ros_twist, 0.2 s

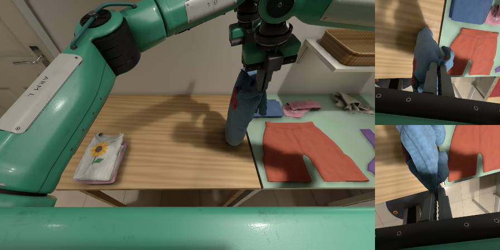R 483 -215 413, 3 -23 -97, 0 -97 23, 4. L 631 -211 401, -2 -24 -97, -2 -97 24, 4. Base. Head 0 53. Camera 131 -2 693, 60 0 -80, 0 -100 0

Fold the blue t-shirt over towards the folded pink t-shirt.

right_twist: {linear: {x: 0.002, y: 0.000, z: -0.034}, angular: {x: 0.00, y: 0.00, z: 0.00}}
right_gripper: {position: 0.000}
left_twist: {linear: {x: -0.003, y: -0.001, z: -0.033}, angular: {x: 0.00, y: 0.00, z: 0.00}}
left_gripper: {position: 0.002}
cmd_vel: {linear: {x: 0.000, y: 0.000}, angular: {z: 0.00}}
head: {pan: 0.00, tilt: 0.00}
